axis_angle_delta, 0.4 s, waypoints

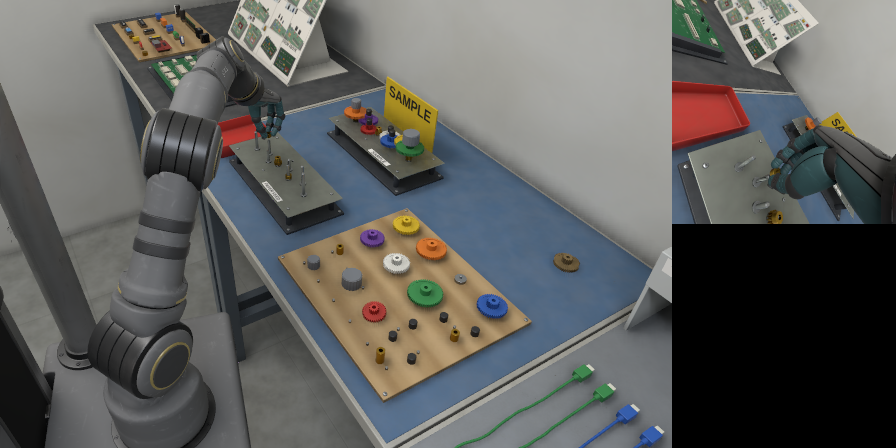R 305 488 89, 0 0 -100, 81 59 0, 6, tips 12 30 105, 20 48 105, 5 49 105. Base. Camera 179 -505 669, 20 74 -64, 97 -25 1

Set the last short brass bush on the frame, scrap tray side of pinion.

position: 0.1 0.0 -0.9; gripper: 0.0; thumb: 0.0 0.7 -0.2; index: -0.1 -0.4 -0.1; middle: 0.0 -0.3 -0.1
base: 0.0 0.0 0.0
